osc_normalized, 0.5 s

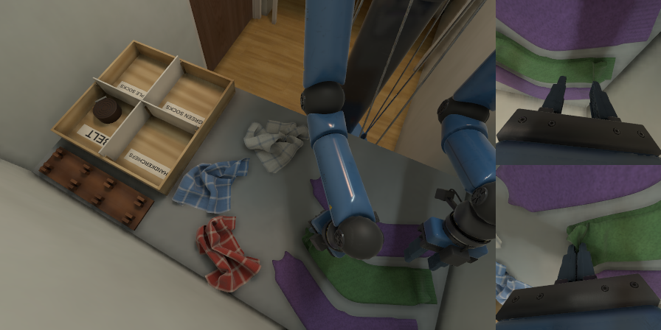R 526 -26 47, -12 -16 -98, 56 80 -20, 6. L 513 201 111, 37 1 -93, -3 100 0, 42. Base. Camera 660 -139 731, -33 -17 -93, -36 93 -4

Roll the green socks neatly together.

[0.027, 0.045, 0.062, -0.092, 0.056, 0.001, 0.88, 0.000, 0.000, 0.000, 0.000, 0.000, 0.000, 0.10, 0.000, 0.000, 0.000]
